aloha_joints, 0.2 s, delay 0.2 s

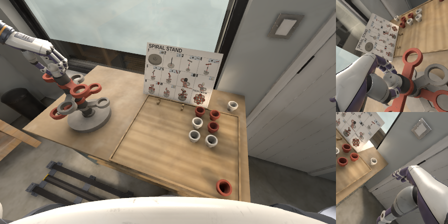R joints -49 68 96 130 96 -99 19, 304 -450 349, 0 0 -100, 100 0 0, 96, tips 15 -12 123, 21 106 124, 4 106 125, -13 107 122, -28 104 102. L joints 81 62 -55 65 112 -99 -67, 557 437 298, 2 -2 -100, -26 97 -3, 29, tips 15 -24 124, 24 -68 125, 6 -69 125, -10 -42 56, -22 -42 51. Torso joints 689. Base. Head 0 52. Camera 125 0 594, 62 0 -79, 0 -100 0
[1.419, 1.085, -0.968, 1.130, 1.951, -1.724, -1.164, 0.30, 0.015, -0.024, 0.124, 0.024, -0.068, 0.125, 0.006, -0.069, 0.125, -0.010, -0.042, 0.056, -0.022, -0.042, 0.051, -0.849, 1.186, 1.681, 2.277, 1.667, -1.726, 0.327, 1.00, 0.015, -0.012, 0.123, 0.021, 0.106, 0.124, 0.004, 0.106, 0.125, -0.013, 0.107, 0.122, -0.028, 0.104, 0.102, 0.689, 0.000, 0.000, 0.000, 0.000, 0.908]

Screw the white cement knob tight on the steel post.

[1.381, 1.289, -1.021, 1.487, 1.794, -1.328, -0.462, 0.39, 0.015, -0.020, 0.124, 0.024, -0.072, 0.125, 0.006, -0.073, 0.125, -0.010, -0.041, 0.057, -0.021, -0.042, 0.051, -0.849, 1.188, 1.683, 2.274, 1.668, -1.728, 0.327, 1.00, 0.015, -0.012, 0.123, 0.021, 0.106, 0.124, 0.004, 0.106, 0.125, -0.013, 0.107, 0.122, -0.028, 0.104, 0.102, 0.688, 0.000, 0.000, 0.000, 0.000, 0.908]
